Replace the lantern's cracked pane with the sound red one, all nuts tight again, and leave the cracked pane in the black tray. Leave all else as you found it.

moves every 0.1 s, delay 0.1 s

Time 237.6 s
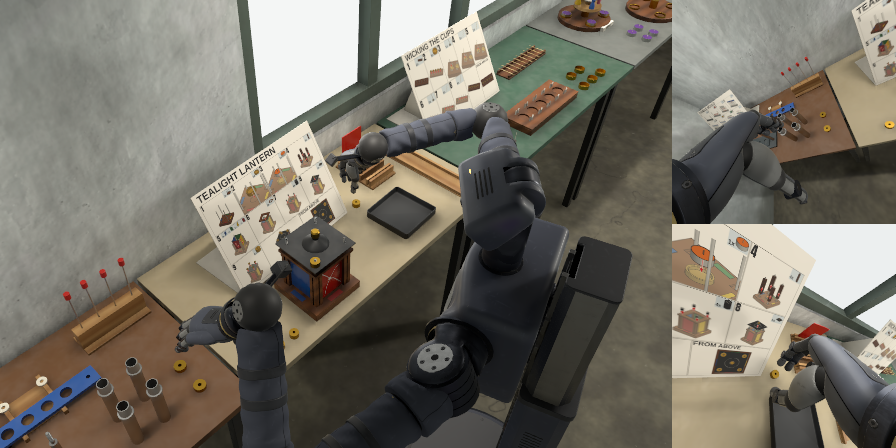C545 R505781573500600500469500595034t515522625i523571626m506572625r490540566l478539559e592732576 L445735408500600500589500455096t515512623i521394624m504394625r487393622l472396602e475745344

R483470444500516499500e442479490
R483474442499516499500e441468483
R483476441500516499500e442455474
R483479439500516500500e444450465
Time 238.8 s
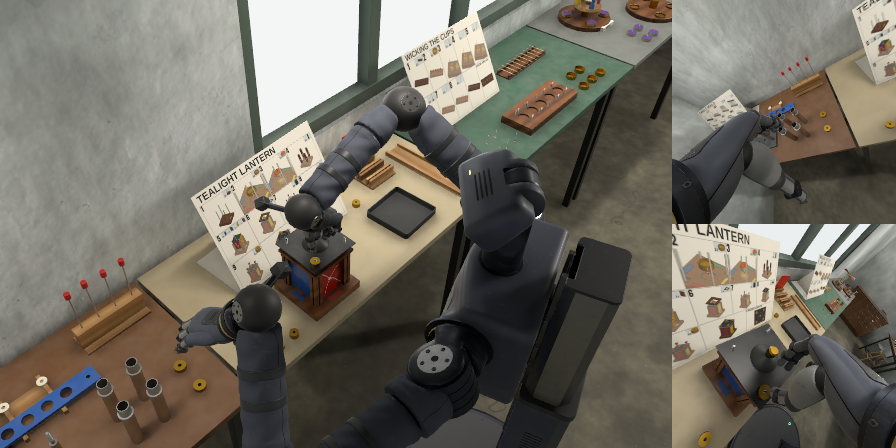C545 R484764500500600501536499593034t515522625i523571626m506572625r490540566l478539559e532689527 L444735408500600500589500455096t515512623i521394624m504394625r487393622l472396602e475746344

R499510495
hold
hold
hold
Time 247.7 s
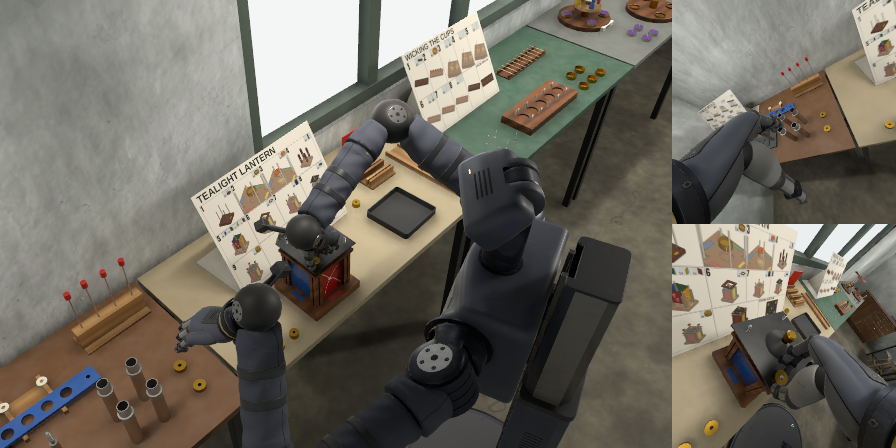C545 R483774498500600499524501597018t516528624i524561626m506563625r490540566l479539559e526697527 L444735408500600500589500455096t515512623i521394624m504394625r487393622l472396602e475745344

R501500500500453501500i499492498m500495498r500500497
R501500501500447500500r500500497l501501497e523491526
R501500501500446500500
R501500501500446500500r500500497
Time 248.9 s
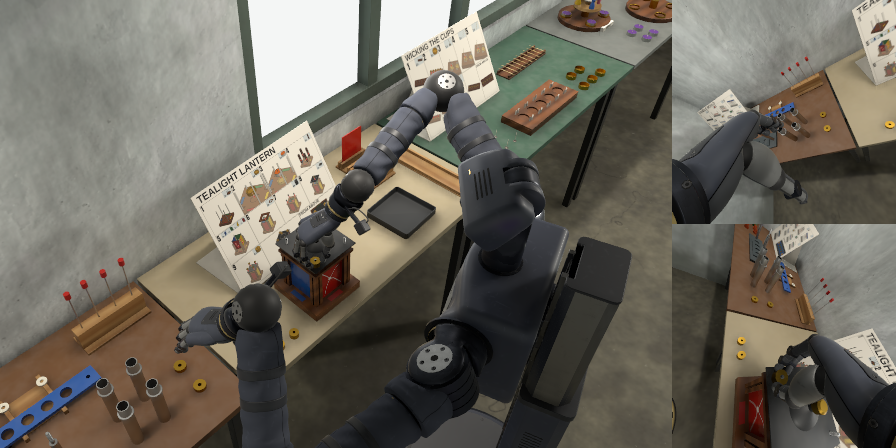C545 R483774497500600500403501475017t515530624i524561626m507563625r490541557l479540552e558700560 L444735408500600500589500455096t515512623i521394624m504394625r487393622l472396602e475746344

R500500501499467500500t501512497m499494498r500502499l500501499e502532515
R499500501499465500500e496550517
R499500501499463500500e491557513
R500500501500460500500e485555505
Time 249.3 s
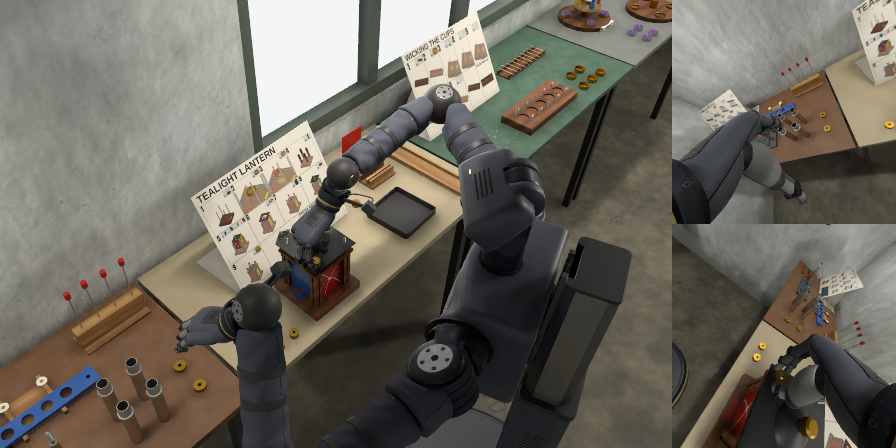C545 R483774497500600500433500426017t516530624i524561626m506562625r490543556l478541551e559712566 L445735408500600500589500455096t515512623i521394624m504394625r487393622l472396602e475745344

R500500501500454500500
R499500501500451500500
R499500501499458500500
R500500501499470499500
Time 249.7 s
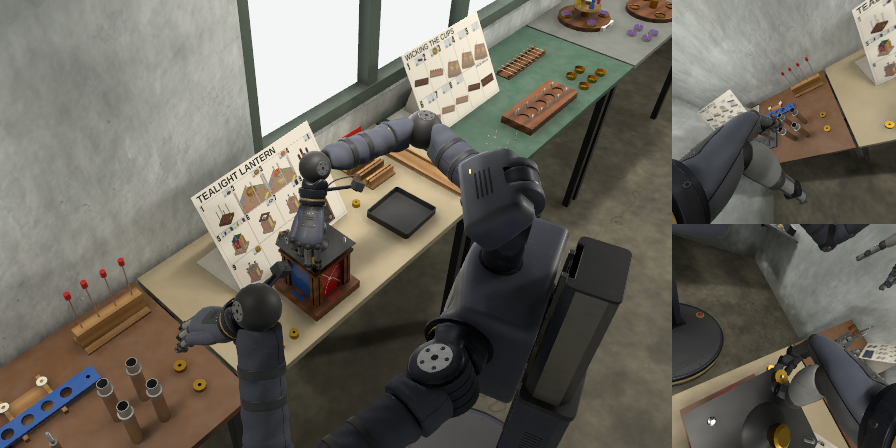C545 R483774497499600500493500400017t516530624i524561626m506562625r490543556l478542551e550730565 L445735408500600500589500455096t515512623i521394624m504394625r487393622l472396602e475745344

R500500500500484499500
hold
hold
R500500501501503500500t500509498i499494498m500497499
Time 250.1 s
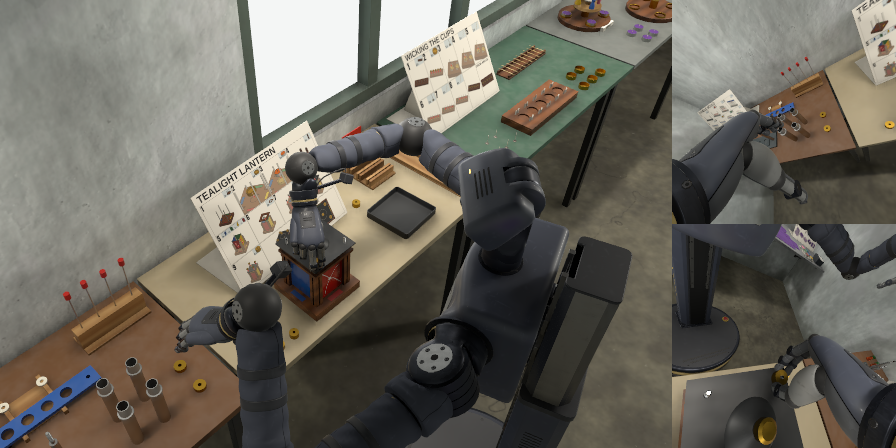C545 R484774497500600499513499401017t516530624i524561626m506562625r490543556l478542551e544732561 L444735408500600500589500455096t515512623i521394624m504394625r487393622l472396602e475745344

R499500501500507500500t500502500i500498500m500499500
R500500501500517500500t500499500i500501500m500501500
R500500500500527500500t500498500i500502500m500502500e521493513
R500501501501539500500t500497500i499504500m500503500
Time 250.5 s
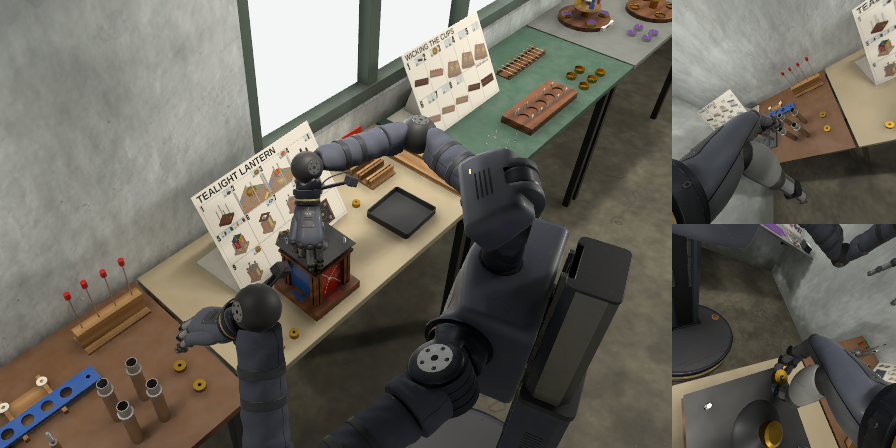C545 R483774497500600500495500400019t516529625i525562626m506564626r490543556l478542551e546732563 L444735408500600500589500455096t515512623i521394624m504394625r487393622l472396602e475745344

R500500501500548500500t500495500i499504500m500504500e530477514
R500499500499547501500t500498500i499503500
R501499499499541500500i500502499m500501499
R501500499500538500500i500503500r500499501l500499501e509474499
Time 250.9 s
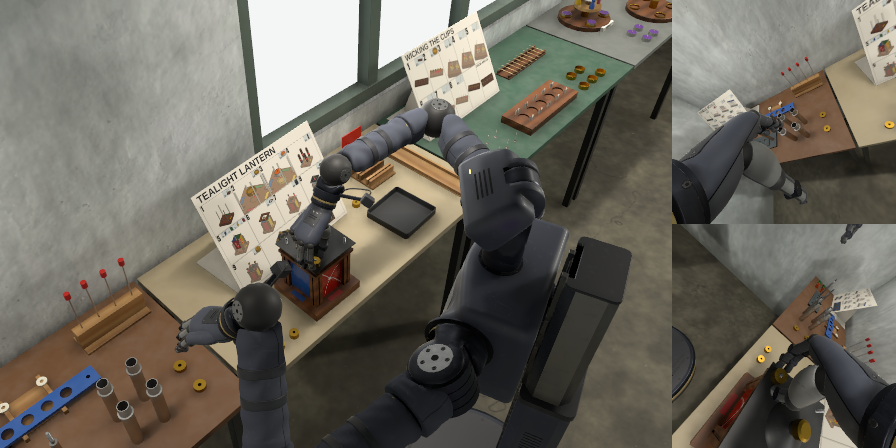C545 R483774498500600500435500424027t515525625i524566626m506568626r490543556l478542551e557724568 L445734408500600500589500455096t515512623i521394624m504394625r487393622l472396602e475746344

R500500500500538500500i500502499r500499502
R500499499500538500500r500498506l501498505e496476492
R500499499500539500500m500501501r500499504l501499504
R500500500500542500500
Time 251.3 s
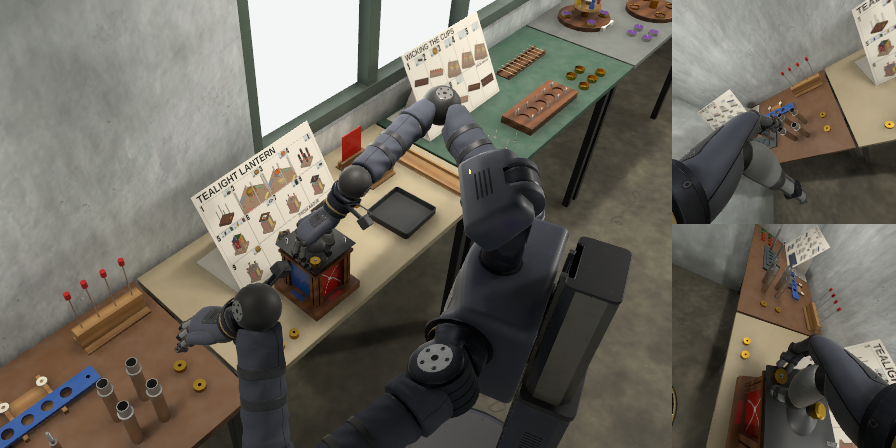C545 R484774498500600500407500463027t516526625i524568625m506567625r490542558l478540552e559714566 L445735408500600500589500455096t515512623i521394624m504394625r487393622l472396602e475746344

R499501500500546500500r500498503l500501503e473485480
R499500500500550500500i500499500r500498504l500500503
R499499500501553499500e460484465
R499499499501554499500r500500502
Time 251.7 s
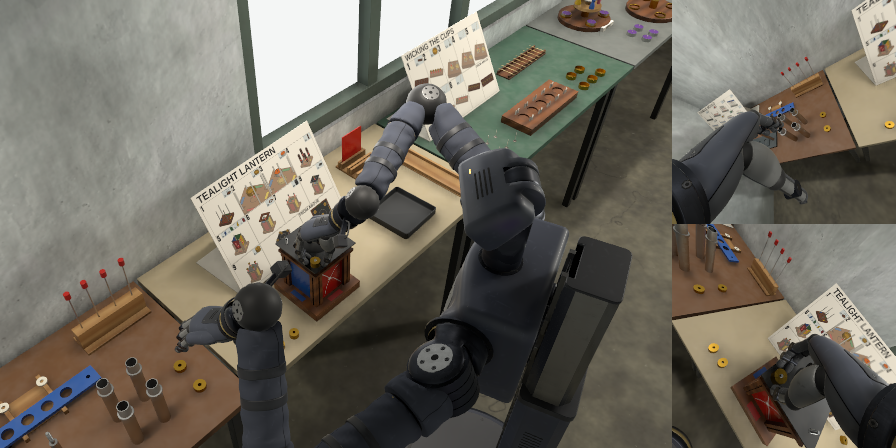C545 R483774498500600499407500538028t516526625i524568625m506568626r490539564l478540558e549707559 L445735408500600500589500455096t515512623i521394624m504394625r487393622l472396602e475745344

R500500499501554499500r500501501l500500501e461493460
R501501500500555499500r500501501
R501501500500555499500r500501501e471499464
R501501499500554499500e477489461
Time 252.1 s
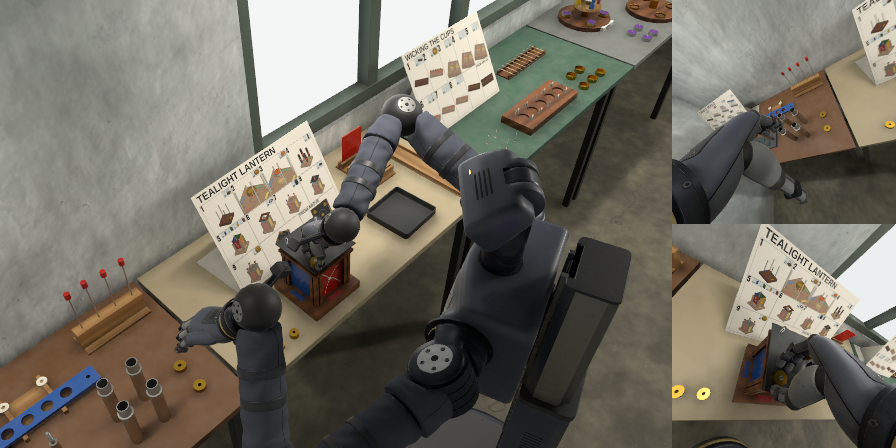C545 R483774498499600499463501593027t516526625i524568625m506568626r490540565l478540559e533704543 L445735408500600500589500455096t515512623i521394624m504394625r487393622l472396602e475746344

R501499499501552499500l501499501e484483462
R501499499500543499500e490484468
R500500499500532499500e494491479
R500499500500517499500
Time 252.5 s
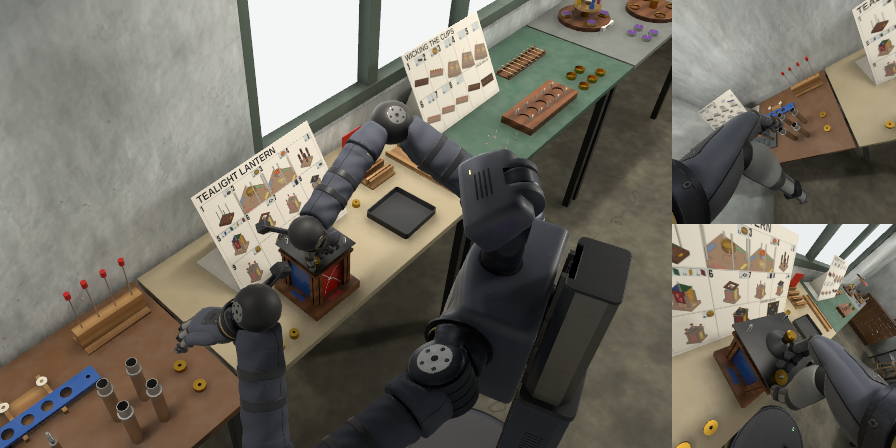C545 R483774497499600500531500595027t516526625i524568625m506568626r490540566l479539560e526699528 L444735408500600500589500455096t515512623i521394624m504394625r487393622l472396602e475746344

hold
R501500501499501500500
hold
R500500500
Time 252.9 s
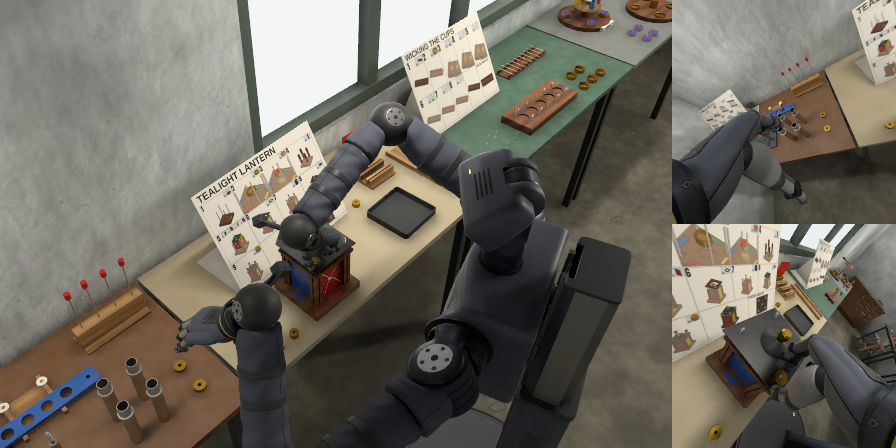C545 R483774498500600500541500591027t516526625i524568625m506568626r490540566l479539560e525698526 L445735408500600500589500455096t515512623i521394624m504394625r487393622l472396602e475746344

Rt499505500i500496500m500495500
R500500500500499500500i500495500m500494500
Rt500505500i500495500m500494500
R500500500500498500500t500500499i500495500m500494500
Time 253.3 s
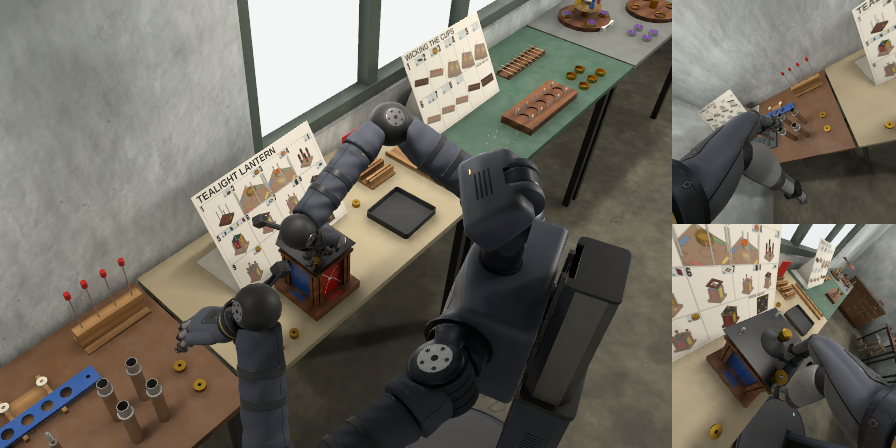C545 R483774497500600499540500592021t515528625i524564625m506564626r490540566l479539560e525698526 L444735408500600500589500455096t515512623i521394624m504394625r487393622l472396602e475746344

R500500501500497500500i500499500m500494500
R500500500500496500500t500505499i500499500m500498499
R500500500500494500500t501512498i499497499m500498498r500500498l500501498
R500500499500486500500t501513498i499496499m500498498r500500497l501500497
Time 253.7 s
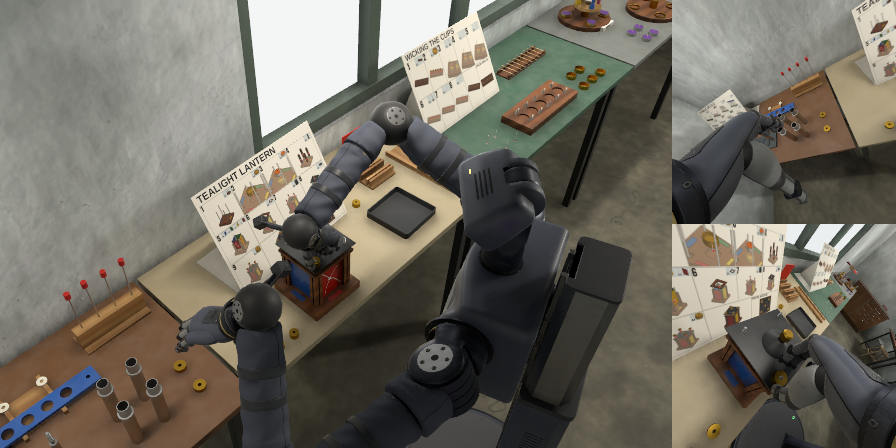C545 R483774498500600500536500593019t515528624i524562626m506561626r490540566l479539560e525698527 L445735408500600500589500455096t515512623i521394624m504394625r487393622l472396602e475746344

R500500500500477500500t501510498
R500500501500463500500i499495498m500496498r500500497l501500497e512490512
R500500501500452501500t500509497m500495498r500500497
R500500501500447501500t500510497l500500498
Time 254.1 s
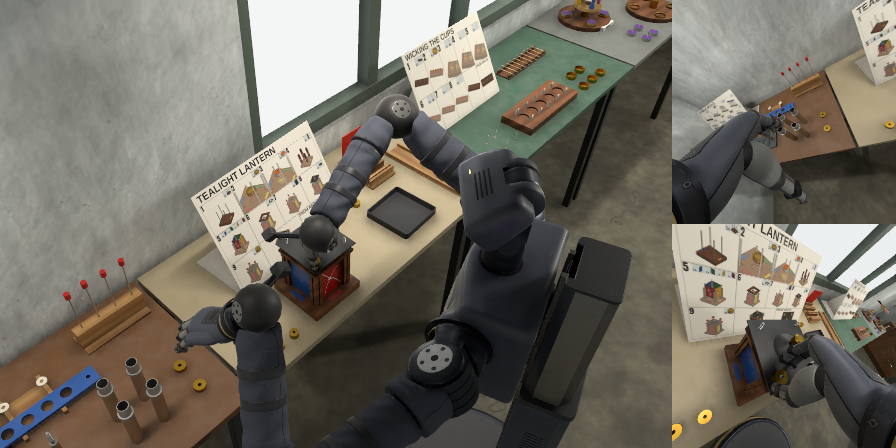C545 R483774497500600500493500600017t516530625i524562625m506561625r490540562l480539556e528696530 L445735408500600500589500455096t515512623i521394624m504394625r487393622l472396602e475745344

R500500501500447500500t500512497m500495498r500500497l500500498e527496533
R500500501500447500500t500513496i499494498l500500498
R500500501500446500500t500514496r500501497l500501498e535506540
R500500501500446500500l500501498
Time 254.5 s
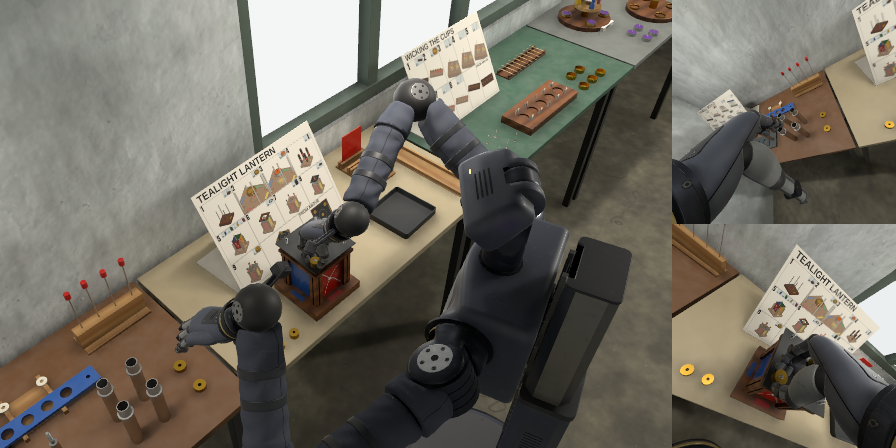C545 R483774497501600500423500564017t516530624i523562625m506561625r491540559l479539554e539694543 L445735408500600500589500455096t515512623i521394624m504394625r487393622l472396602e475745344

R501500501499447501500e538514537
R500500501499452501500r499501499l500501499
R500500501499458500500e526508520
R500500501499461499500t499512497i499493498m500494497r499501499l500501499
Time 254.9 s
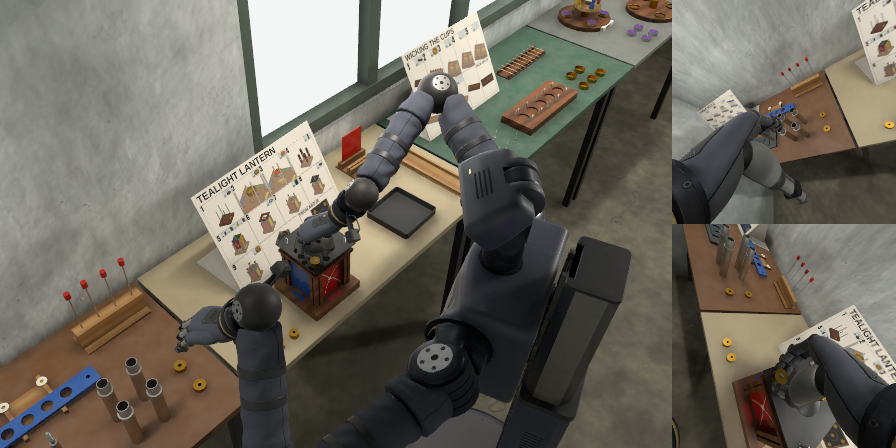C545 R483774497500600500400500495017t516531624i524563625m506562625r490541557l479541552e554699558 L445735408500600500589500455096t515512623i521394624m504394625r487393622l472396602e475745344

R500500500499464500500
R500500500499467501500
R500499500499468500500t499512497r500502499e501531513
R499500500500465500500e495547514
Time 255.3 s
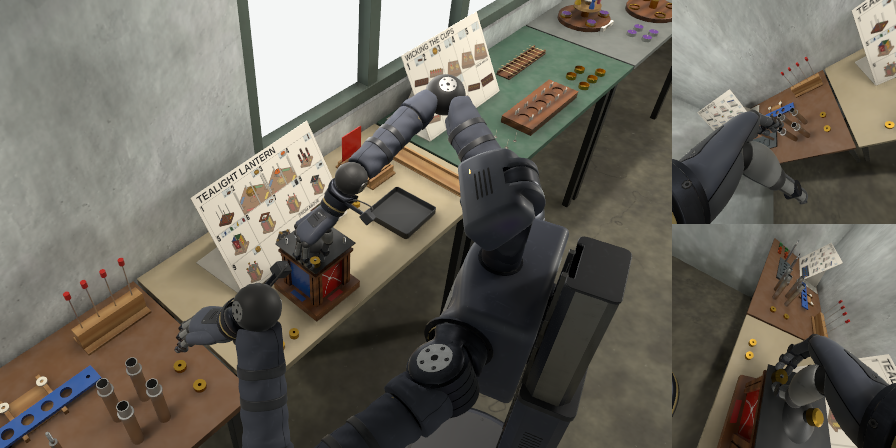C545 R483774497500600500416500445017t515531624i524563625m506562625r490542556l478542551e560704563 L445735408500600500589500455096t515512623i521394624m504394625r487393622l472396602e475745344

R500500500500462500500e489555510
R500500501500459500500e484552503
R500500501500454500500
R500500500500452500500
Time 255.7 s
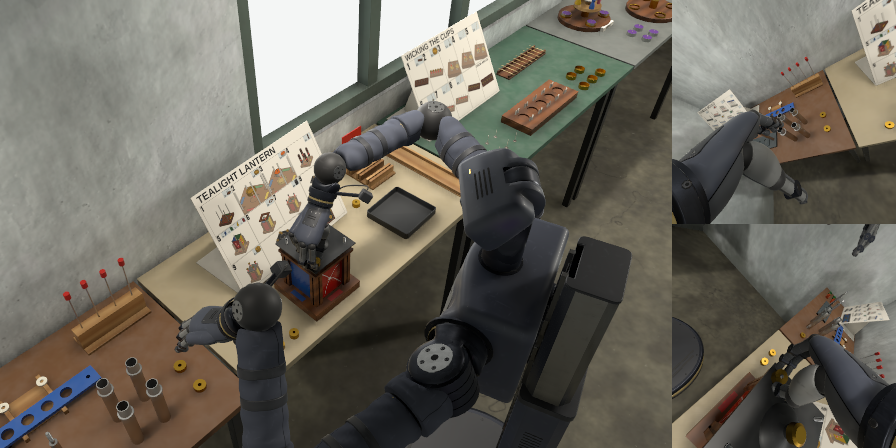C545 R483774497500600500452500412017t515531624i524563625m506562625r490543556l478542551e556725567 L445735408500600500589500455096t515512623i521394624m504394625r487393622l472396602e475745344

R500500500499459500500
R500500500499470500500
R500499500500485501500
hold
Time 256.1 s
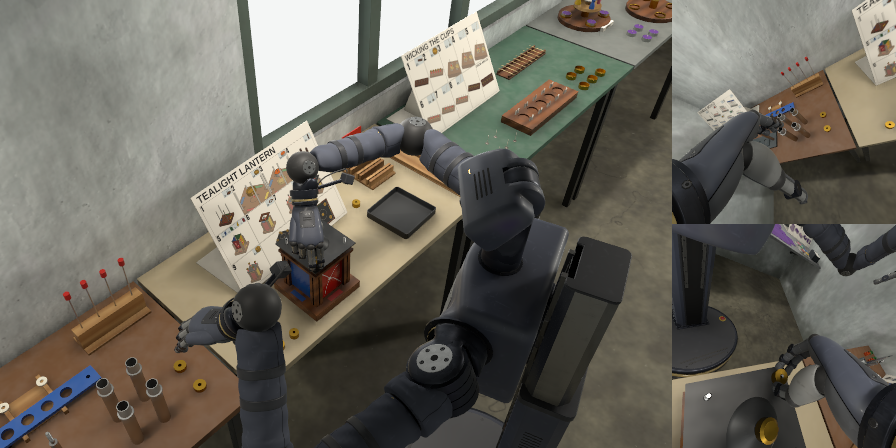C545 R483774497500600499512499401017t515531624i524563625m506562625r490543556l478542551e545732561 L444735408500600500589500455096t515512623i521394624m504394625r487393622l472396602e475746344

hold
R500500500500503500500t499508498i499495499m500496499
R500500500500507500500t500502500i500499500m500499500
R500500500500516500500t500499500i500501500m500501500
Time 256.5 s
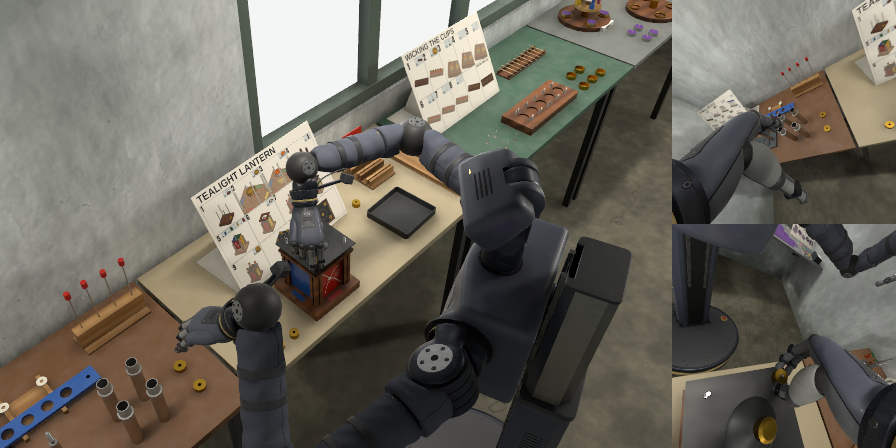C545 R483774497500600499510499401017t515531625i524563625m506562625r490543556l478542551e544733561 L444735408500600500589500455096t515512623i521394624m504394625r487393622l472396602e475746344

R500500500501527500500t500498500i500502500m500502500
R501500501500539500500t501497500i500504500m500504500e525487514
R501500500500546500500t501497500i500504500
R501499500500545500500i500502500e525474510
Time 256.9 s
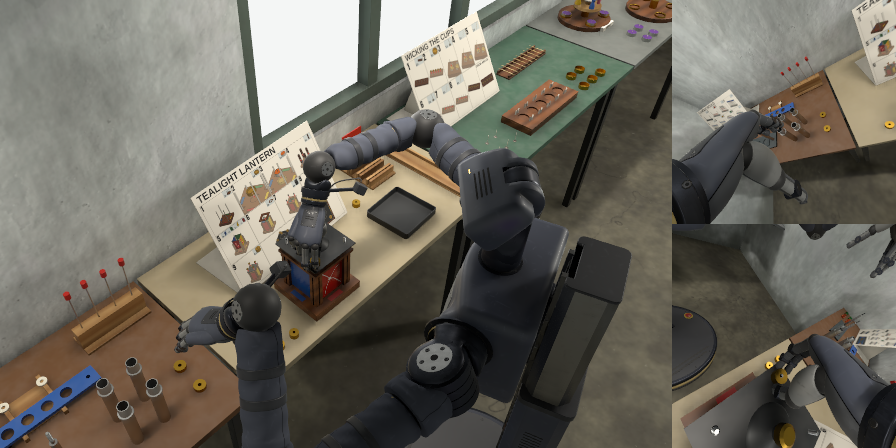C545 R483774498500600500465501406023t515528625i524566626m506565626r490543556l478542551e552730566 L444735408500600500589500455096t515512623i521394624m504394625r487393622l472396602e475745344

R501500499499541500500t500498500m500502500r500499502l500499502
R500500499499539501500r500498506l500498505
R500500500500539500500r500499504l500499504
R500499500500539500500r500498506e496490496
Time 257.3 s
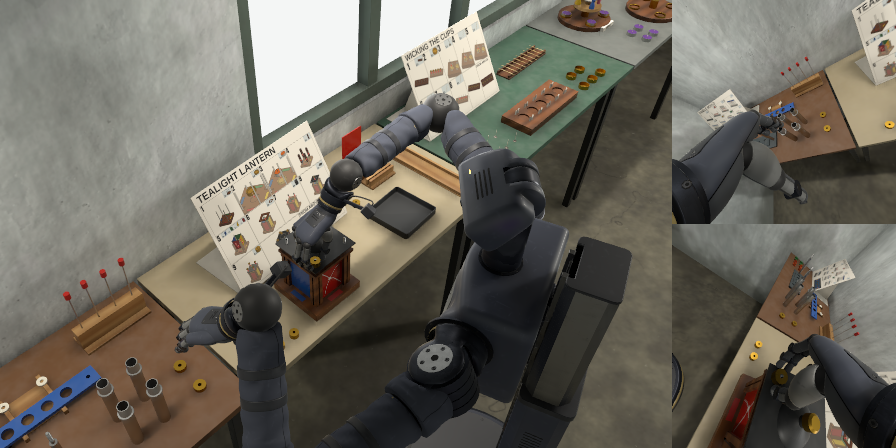C545 R483774498500600500417500444027t515526625i524568626m506568626r490542560l478540554e559720568 L445735408500600500589500455096t515512623i521394624m504394625r487393622l472396602e475745344

R500499499500540500500r500499505l501499503
R500500500500543500500
R499500500500546500500l501499503
R499500500500550500500r500500501
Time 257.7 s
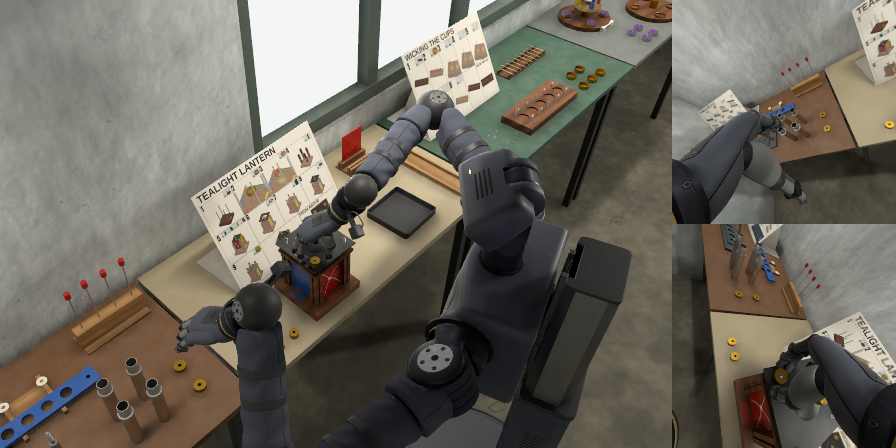C545 R484774498500600499400500502028t515525625i524568626m506568626r490540565l479539558e555716565 L445735408500600500589500455096t515512623i521394624m504394625r487393622l472396602e475746344

R500500500501553499500l500500502e458487467
R500500500501554499500
R500500499501554499500e460491460
R500501499501554499500e468476455
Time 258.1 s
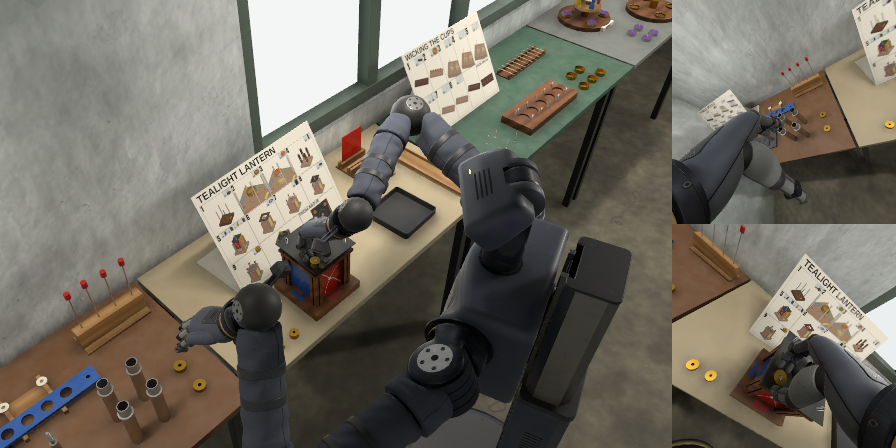C545 R483774498499600499423500564028t515525625i524568626m506568626r490540566l479539560e539712553 L445735408500600500589500455096t515512623i521394624m504394625r487393622l472396602e475745344

R501500500501554499500e476467453
R501499500501554499500e480476457
R501499499500553498500e484483462
R500500500500544499500e490487470
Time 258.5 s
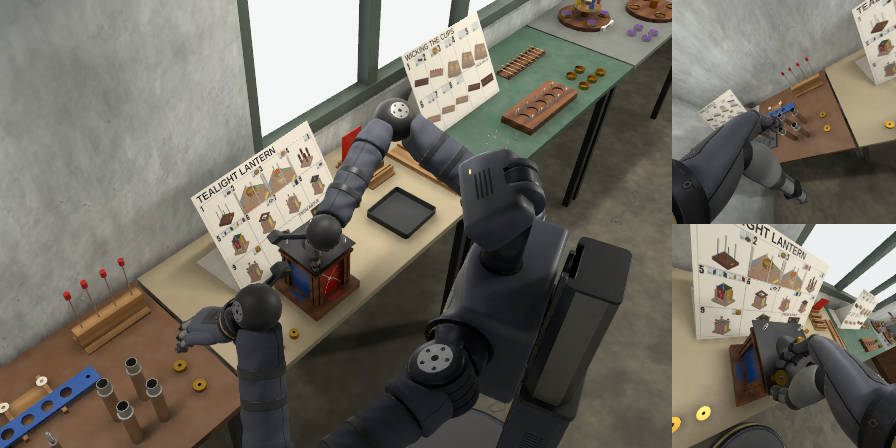C545 R483774497500600500502500600028t515525625i524568626m506568626r490540566l479539560e528702535 L445735408500600500589500455096t515512623i521394624m504394625r487393622l472396602e475745344

R500499500500532500500e494491479
R500499500500517500500
hold
hold
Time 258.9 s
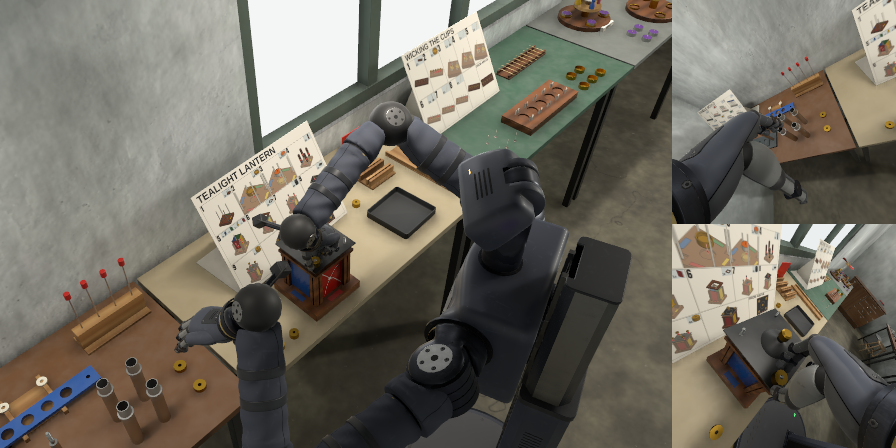C545 R483774497500600500541500591028t515525625i524568626m506568626r490540566l479539560e525698526 L445735408500600500589500455096t515512623i521394624m504394625r487393622l472396602e475745344

hold
Rt500506500i500495500m500495500
R500500500500499500500t500507500i500494500m500494500
R501500500500498500500i500494500m500494500
R501500500500497500500t500501500i500494500m500494500
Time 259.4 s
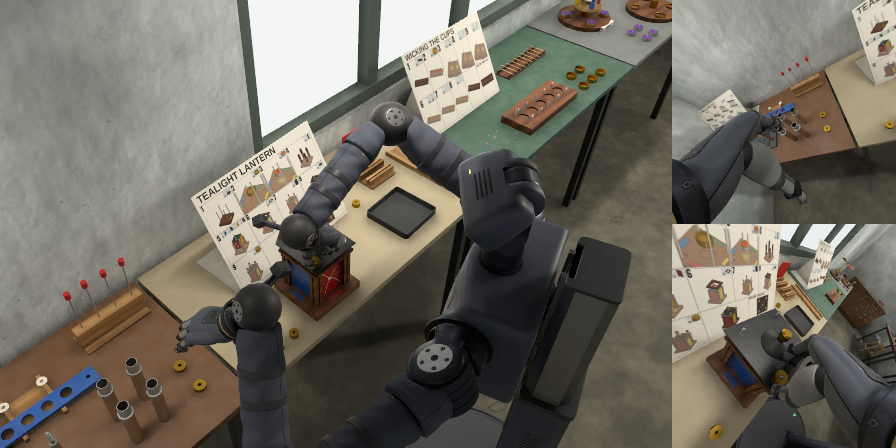C545 R483774497500600500540500592021t515528625i524564626m506564626r490540566l479539560e525698526 L445735408500600500589500455096t515512623i521394624m504394625r487393622l472396602e475745344

R500500501500496500500t500500499i500494500m500499499
R500500500500494500500t500508498i499498499m500497498l500500499
R500500500500486500500t500514496i499497498m500496497r500500498l501501498
R500500500500476500500t501516496i499497498m500495498r500500497l501500497e507493506
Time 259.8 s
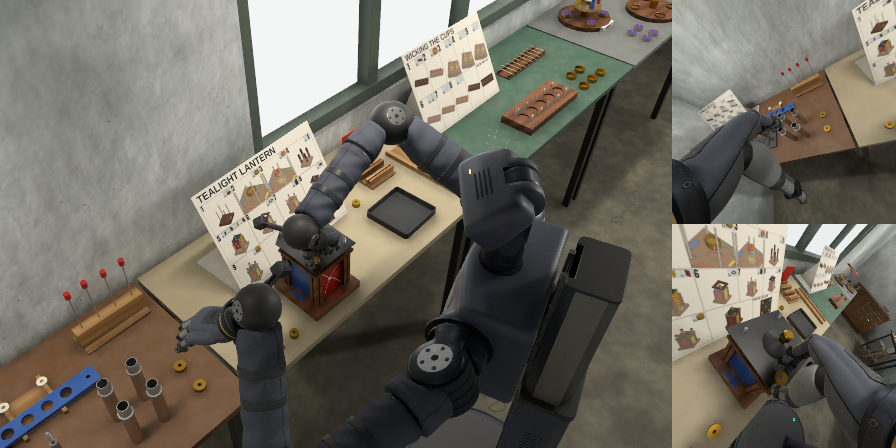C545 R483774498500600500534500594018t516528625i524560626m506562626r490540566l479539560e526697526 L445735408500600500589500455096t515512623i521394624m504394625r487393622l472396602e475745344

R501500500500463500500t500513497l501501497
R501500501500453500500r500500497e518489520
R501500501500448500500i499495498r500500497l500500498
R501500501500446500500t499514496i499494498m500494498l500500498
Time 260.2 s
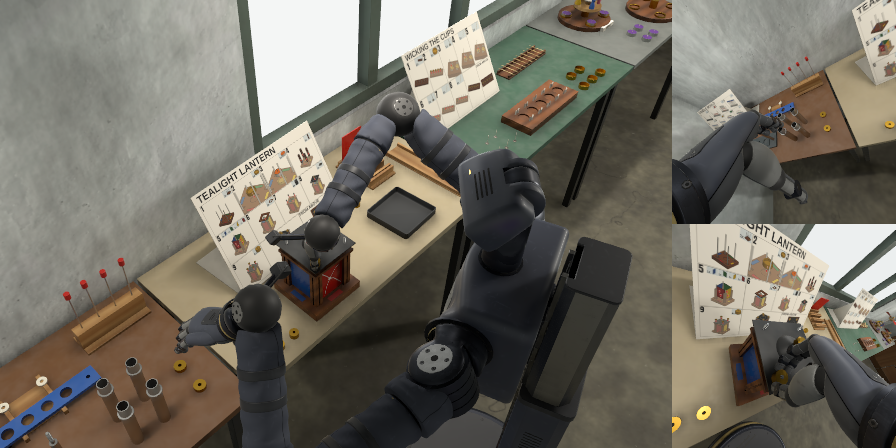C545 R483774497500600500483500599017t516530625i524561625m506562625r490540563l479540556e530694532 L444735408500600500589500455096t515512623i521394624m504394625r487393622l472396602e475745344

R501500501499446500500t499515495r500500497l500500498e532501538
R501500501499446500500l500501498
R501500501500446500500r500501497l500501498e537511541
R500500501500447501500
